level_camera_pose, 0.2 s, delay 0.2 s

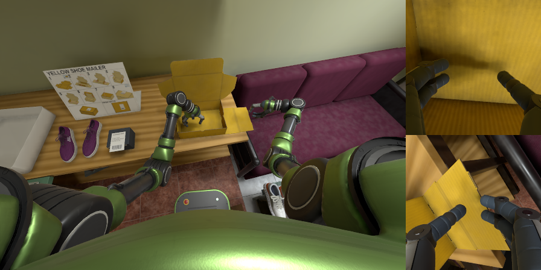R 324 730 533, -51 83 22, 77 56 -32, 19, tips 0 -19 146, 12 18 147, -12 18 147. L -59 735 457, -1 100 -1, 99 2 12, 67, tips 0 43 146, 12 -41 146, -12 -41 147. Base. Camera 775, 0 89 45, 100 0 0
R581683383449583522577556468019t500500500i500500500m500500500 L485684364499600499599502512067t500500500i500500500m500500500 B500500500

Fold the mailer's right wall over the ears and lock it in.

R582689384445580524574560468020i500499499 L486687365499600499599501512067t500499500
